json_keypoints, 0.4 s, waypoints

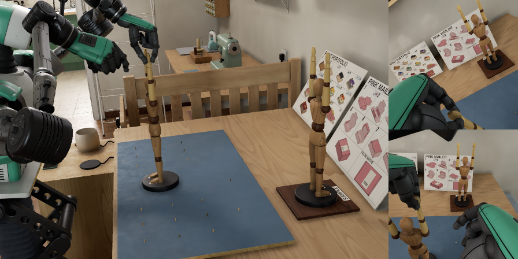R 335 -114 429, 20 54 -82, 94 -34 0, 47, tips 15 4 124, 15 89 125, 6 44 74, -10 41 66, -21 39 59. L 440 -36 428, 7 -9 -99, -100 -7 -6, 0, tips 16 -37 124, 16 -57 125, 6 -45 63, -10 -43 56, -22 -42 51. Base. Camera 385 -1271 679, 13 92 -36, 98 -16 -7
{"right": {"points": [311.5, -178.6, 527.3, 303.3, -102.3, 429.1, 366.6, -125.1, 429.2], "thumb": [15.1, 3.9, 124.3], "index": [15.0, 88.8, 125.4], "middle": [6.3, 43.8, 74.2], "ring": [-10.1, 40.5, 65.5], "little": [-21.1, 39.2, 59.3]}, "left": {"points": [431.9, -24.3, 547.6, 430.3, -36.3, 427.8, 450.2, -34.9, 429.1], "thumb": [16.2, -37.3, 123.8], "index": [16.2, -56.9, 124.8], "middle": [6.5, -45.2, 63.0], "ring": [-10.1, -43.3, 55.8], "little": [-21.9, -41.8, 50.9]}, "base": [0.0, 0.0, 0.000]}

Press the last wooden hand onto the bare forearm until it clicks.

{"right": {"points": [311.7, -178.3, 527.3, 303.6, -102.0, 429.1, 366.7, -124.7, 429.2], "thumb": [15.1, 5.0, 124.3], "index": [15.1, 89.0, 125.4], "middle": [6.3, 43.9, 74.8], "ring": [-10.2, 40.7, 65.5], "little": [-20.8, 39.2, 59.3]}, "left": {"points": [431.9, -24.3, 550.3, 430.6, -36.4, 430.5, 450.5, -35.0, 431.8], "thumb": [16.0, -37.9, 124.4], "index": [15.9, -56.5, 124.8], "middle": [6.5, -44.0, 66.9], "ring": [-10.0, -41.4, 59.2], "little": [-20.9, -40.8, 52.9]}, "base": [0.0, -0.2, 0.000]}
